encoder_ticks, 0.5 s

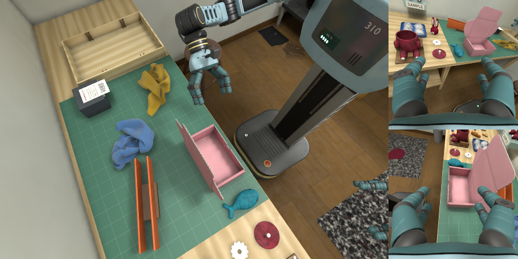R joints 39 40 -26 106 92 -82 37, 485 -97 221, 10 77 -63, 98 1 18, 87, tips 19 -51 131, 19 52 131, -19 52 131, -19 -52 131. L joints -34 5 66 138 95 -83 53, 311 381 188, 82 -41 -41, -33 -91 25, 101, tips 19 59 132, 19 -58 132, -19 -58 132, -19 58 132. Torso joints 711. Base. Camera 690 191 731, -17 -38 -91, -87 49 -4
2487,2507,1754,3259,3091,1119,2468,87,19,-51,131,19,52,131,-19,52,131,-19,-52,131,1660,2102,2794,3619,3132,1104,2655,101,19,59,132,19,-58,132,-19,-58,132,-19,58,132,711,0,0,2048

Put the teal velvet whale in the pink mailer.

2662,2433,1653,2984,3024,1005,2404,51,19,-35,131,19,32,131,-19,32,131,-19,-32,131,1867,2338,2362,3577,2801,1160,3046,77,19,52,132,19,-51,132,-19,-51,132,-19,51,132,711,0,0,2048
